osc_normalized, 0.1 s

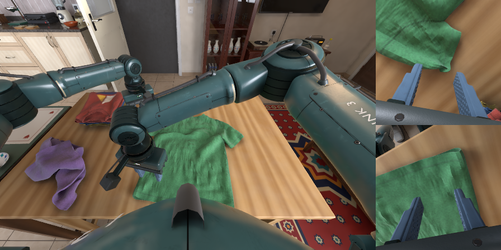R 297 111 883, 1 0 -100, 23 97 0, 46. L 572 189 885, 1 -1 -100, -49 87 -1, 46. Base. Head 0 45. Camera 111 0 1278, 71 0 -71, 0 -100 0

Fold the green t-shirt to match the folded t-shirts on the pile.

[-0.017, 0.075, -0.031, -0.004, 0.001, 0.053, 0.17, -0.007, 0.006, -0.032, -0.001, -0.002, -0.017, 0.16, 0.000, 0.000, 0.000, 0.000, 0.000]
